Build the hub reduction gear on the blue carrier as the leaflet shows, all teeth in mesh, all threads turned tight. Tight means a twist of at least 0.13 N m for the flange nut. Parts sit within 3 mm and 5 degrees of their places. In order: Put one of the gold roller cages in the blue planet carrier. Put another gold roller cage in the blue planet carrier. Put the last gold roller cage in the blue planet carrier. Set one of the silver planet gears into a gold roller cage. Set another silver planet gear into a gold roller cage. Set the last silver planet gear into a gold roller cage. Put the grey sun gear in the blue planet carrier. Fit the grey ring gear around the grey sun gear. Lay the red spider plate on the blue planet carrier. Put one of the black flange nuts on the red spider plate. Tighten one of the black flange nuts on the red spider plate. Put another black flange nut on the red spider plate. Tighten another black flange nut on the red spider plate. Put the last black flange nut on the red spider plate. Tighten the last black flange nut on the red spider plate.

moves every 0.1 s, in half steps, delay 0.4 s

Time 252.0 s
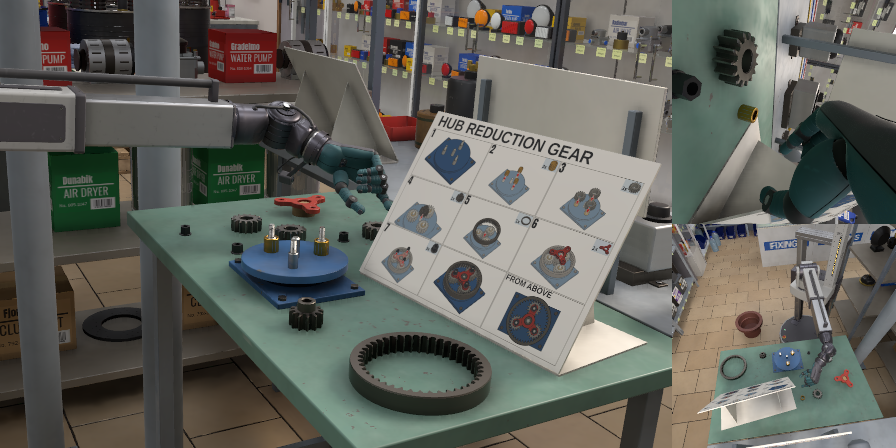C518 R523602593540554426588500548021t515519622i516576623m507533582r492530573l482532567e457569604

R506536500502494499500m500502501l501500502
R501520498m500501501
hold
Rl500500501
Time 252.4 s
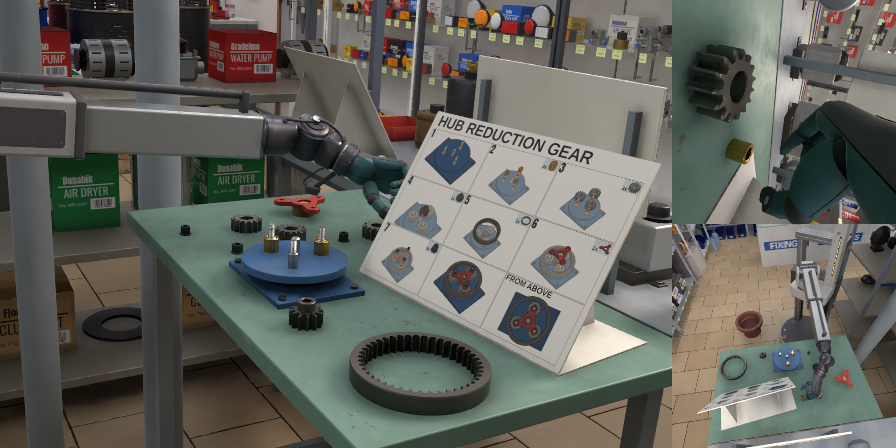C518 R537609599548555432582501558022t515518622i516576623m506535586r491532577l482533568e469574605

hold
R499502498t500502500i500499500
R499512496t500505500i500495500
R499522496
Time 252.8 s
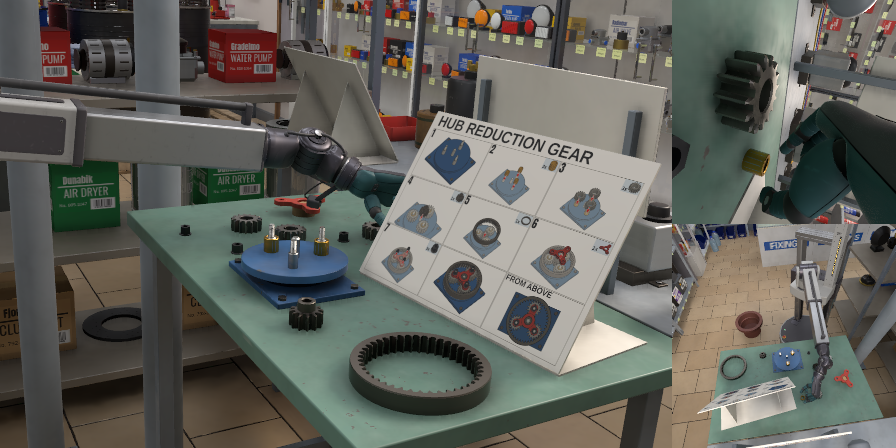C518 R537614599550556433580500560023t515518622i516576623m506536587r491532579l482532570e469579604

R499522498t499504500i499495500
R501516498t499504500i499495500
R501510498t500504500i500494500
R499506498t500504500i501493499
Rt500505500i501494499
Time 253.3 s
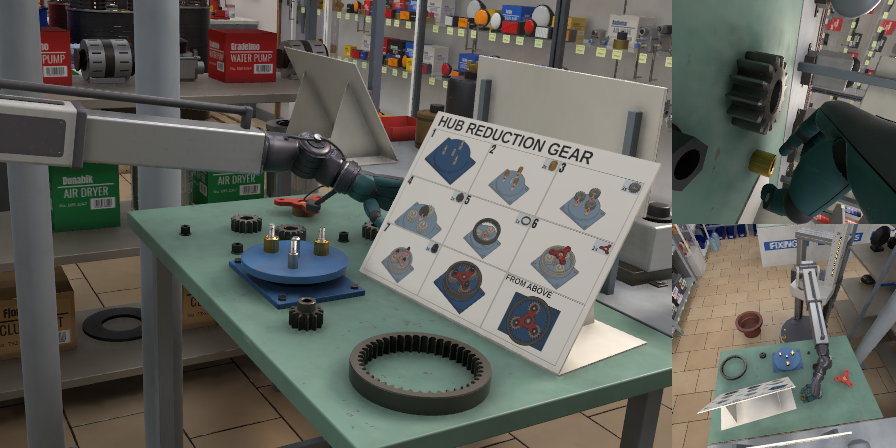C518 R537617599550556433580500560017t515522622i516572623m506536587r491532579l482532570e469581604

Rt500505500i500497500
R501500498t501504499i500501500r500500499
Rt501510497i501493499m500499497r500499496l501500498
Rt502515494i503484496m500498496l501499496
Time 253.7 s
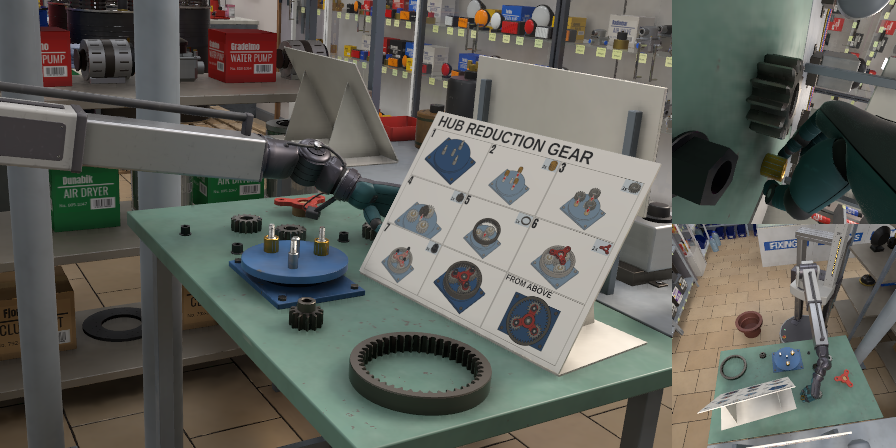C518 R537619599550556433580500560009t515526622i515566623m506536587r491532579l482532570e469583604

Rt502515494i503482495m500498496r500499496
Rt502518494i503480495m500498496r500499496l501499496
Ri502482495m500498496r500499496l502500496
Rm500499496r500499496
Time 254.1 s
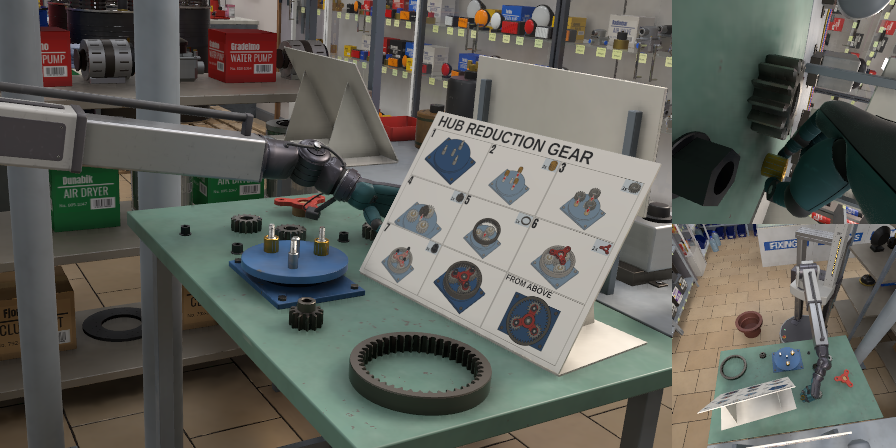C518 R537619599550556433580500560006t515529622i515566623m506536586r491531578l482532570e469584604

Rm500499496r500499496l501500496
Rt502520493i502485496m500499496r500499496l500499496
Rm500499496r500499496l500499496
R499496498m500499496r500499496l500500497
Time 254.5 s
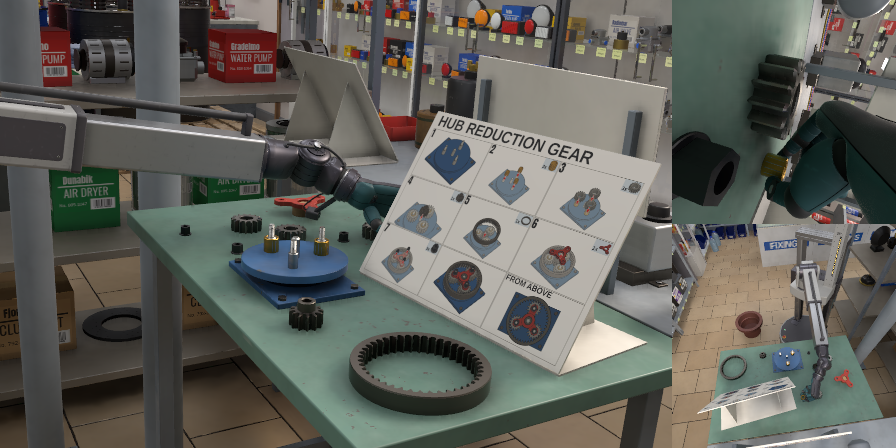C518 R537619599550556433580500560004t515529622i516562622m506533581r492530573l483531564e469584604

R499492498m500499496r500500496
R501482498
R501468498500498500500m500500497r500500497
R497448497500494500500
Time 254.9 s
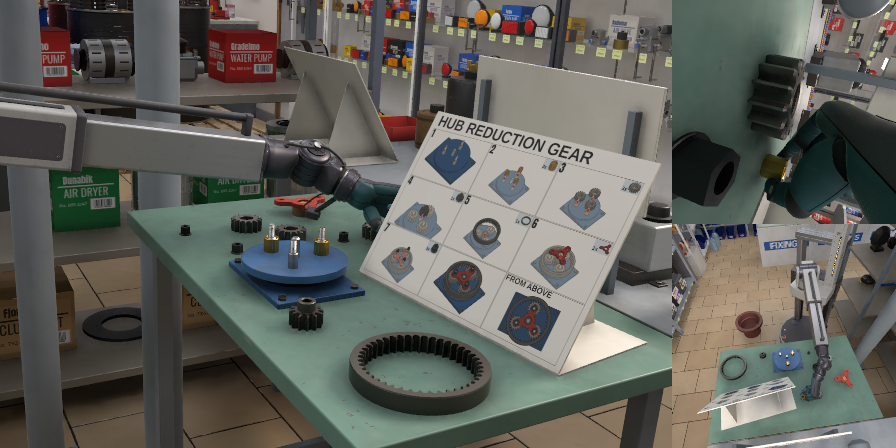C518 R537619599550556433580500560003t515529622i516562622m507532575r492529568l483530559e469584604

R492432494500488500500
R484418488500480500500
R471414479501476502500
R449428467501474502500
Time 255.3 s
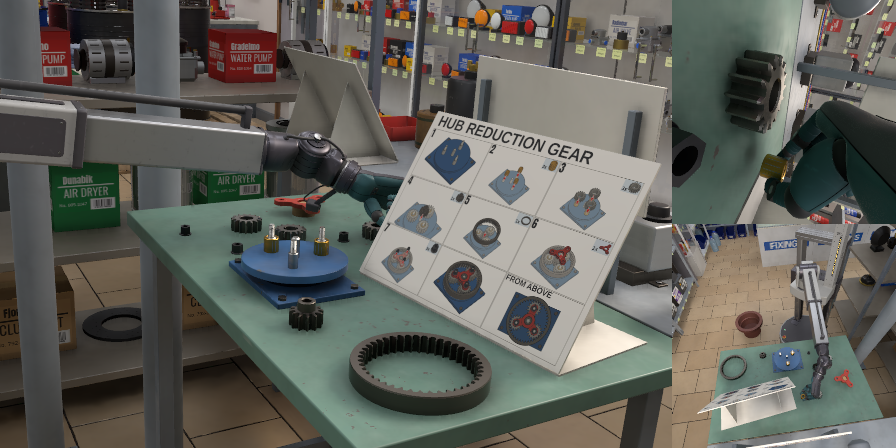C518 R537614599550556434579500561003t515529622i516562622m507532571r492528566l483531557e469580603

R430452454500474500500
R420474442500472500500
R418492434500470500500
R422502427500470500500
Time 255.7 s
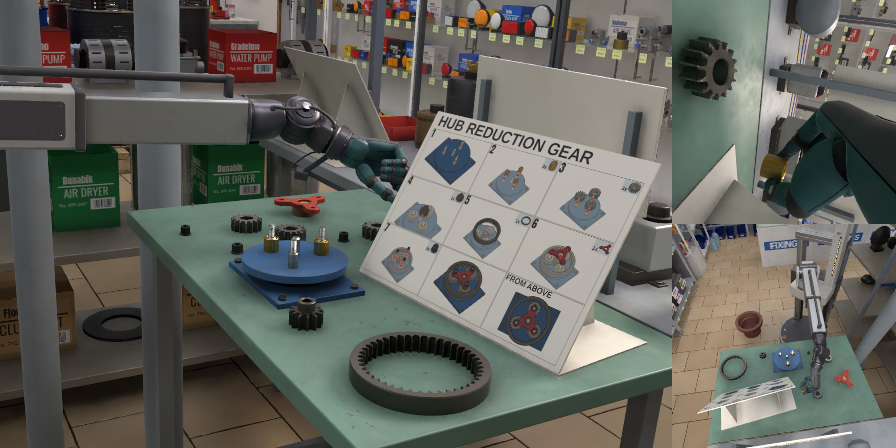C518 R532596596560556443569500572003t515529622i516562622m507532571r492528565l483531557e463565596

R428504419501470502500
R433504415501470502500
R439504412501470502500
R442504411501472502500
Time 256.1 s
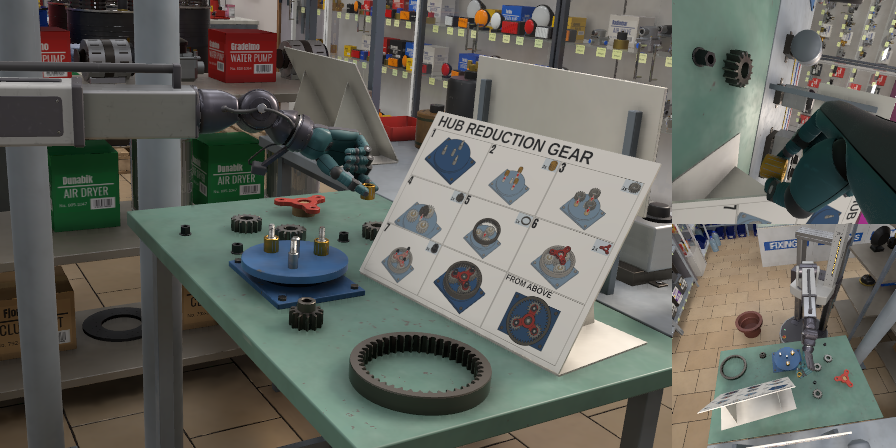C518 R515591584571555457552500586003t515529622i516562622m507532571r492528565l483531557e445559577

R447504411501474502500
R450506417501476502500
R455508426501480502500
R463510438501484502500
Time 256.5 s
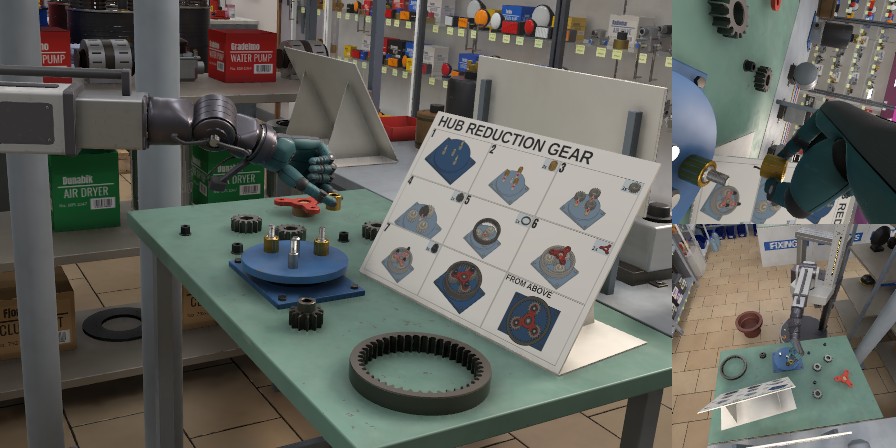C518 R502592569578556472534500594003t515529622i516562622m507532571r492528565l483531557e431560553

R473514452501488502500
R484520465501492502500
R492522479501494502500
R497514490
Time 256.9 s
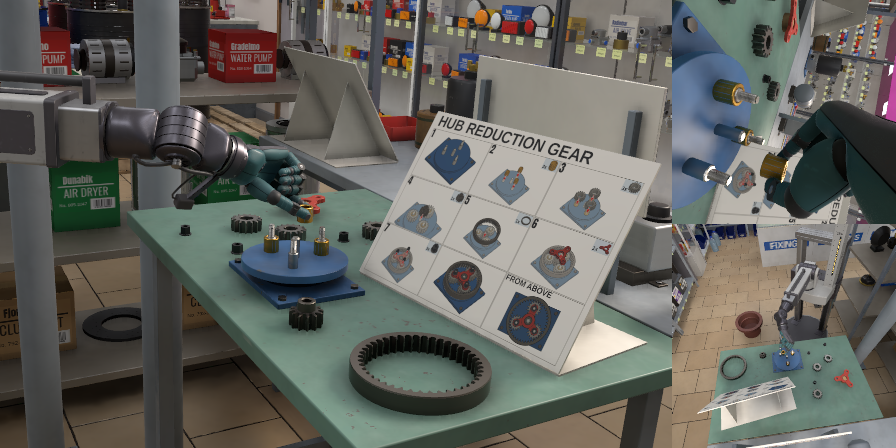C518 R491592552582555486517500599003t515529622i516562622m507532571r492528565l483531557e423560532

hold
Rt503520493m500501499r500501498
hold
hold
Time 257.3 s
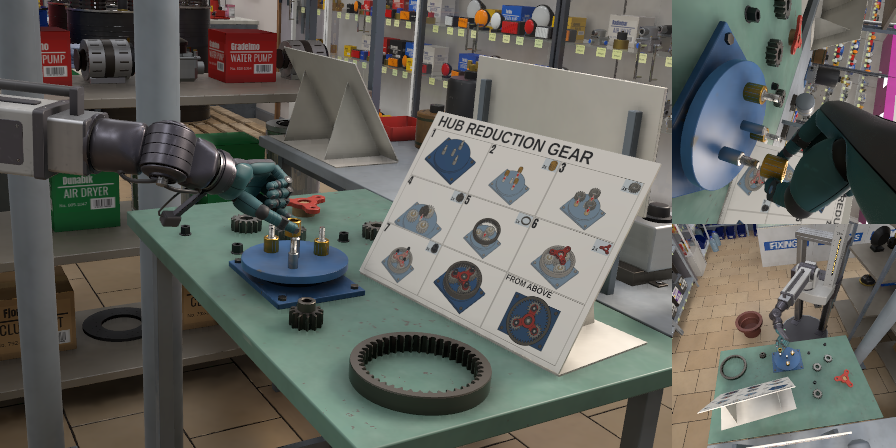C518 R487596545583556493509499600003t515529622i516562622m507532571r492528565l483531557e420563524

R504504499498500501500
R506508498
R504510499498500501500
R502510499
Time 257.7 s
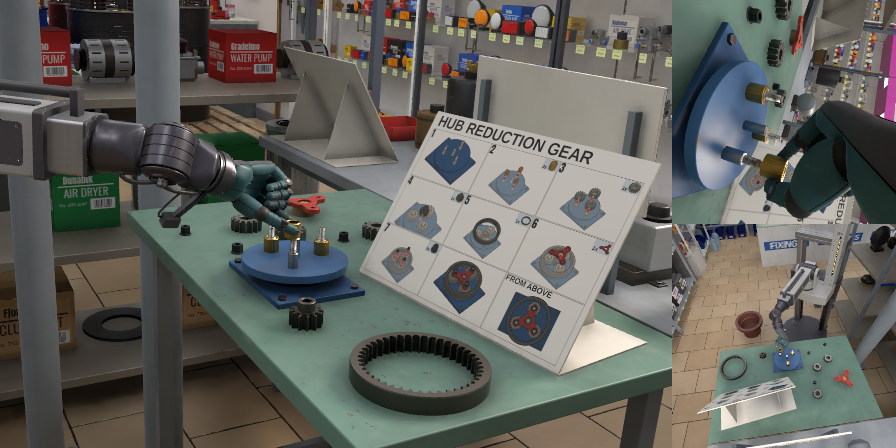C518 R487596545583556493509499600003t515529622i516562622m507533570r492529565l483531557e420563523

R499510498
R499512498
R501512498
R501512498
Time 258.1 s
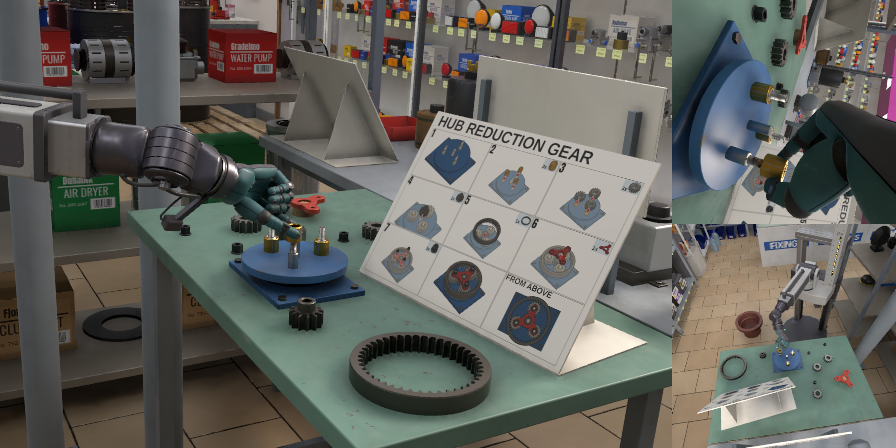C518 R487598545582556492509501600003t515529622i516562622m507533570r492529564l483531557e421564524

R501512498
R499510498
R500510500
R502512499
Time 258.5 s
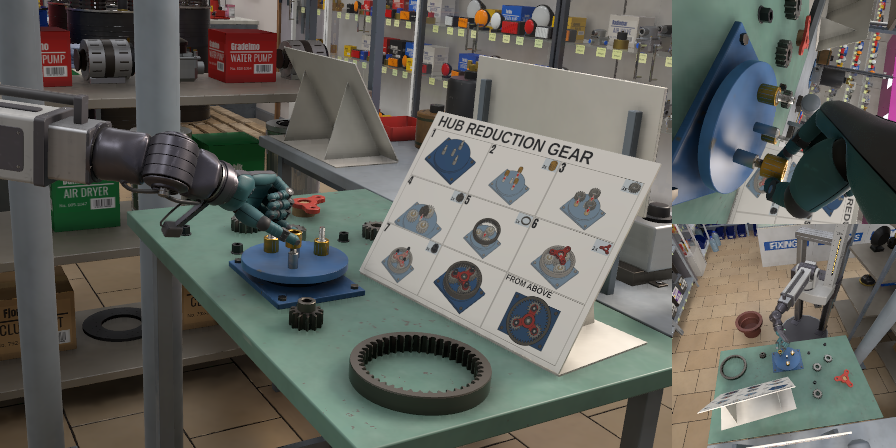C518 R487600545582556492509501600003t515529622i516562622m507533570r492529564l483531557e421566524

R501512498
R501512498
R501510498
R499510498
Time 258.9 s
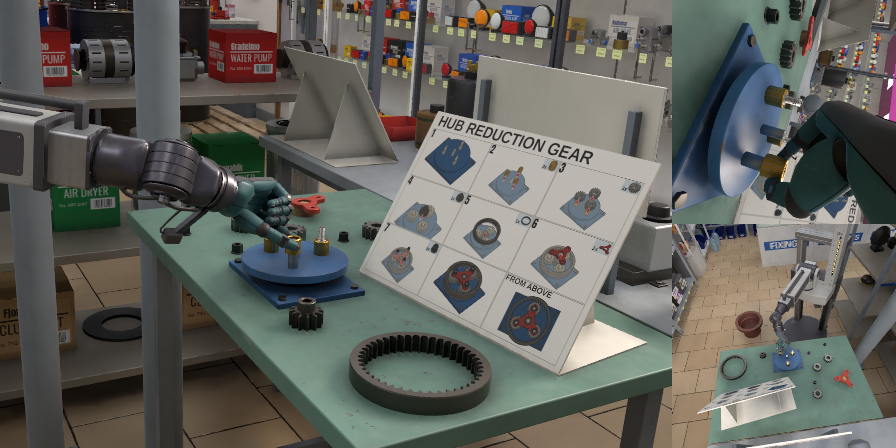C518 R487603545582556492509501600003t515528622i516562622m507533570r492529564l483531557e421568524

R499510498
R502512499
R502512499
R499512498
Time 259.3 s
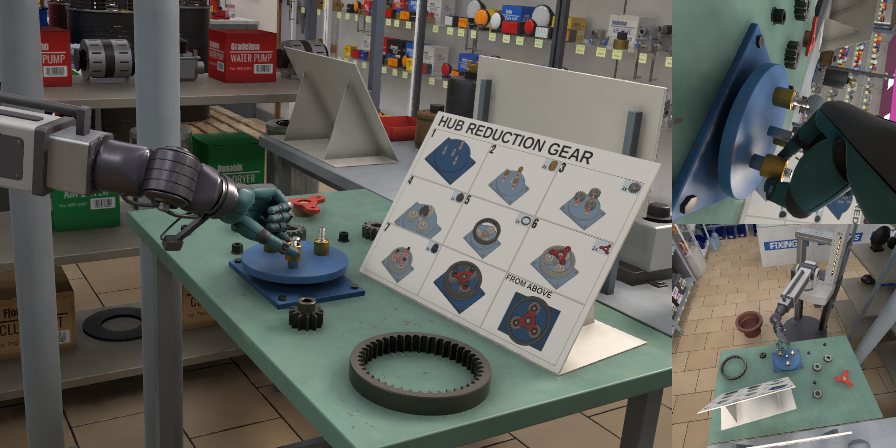C518 R487605545582556492509501600003t515529622i516562622m507533570r492529564l483531557e421570524

R499512498
R502508499
hold
hold
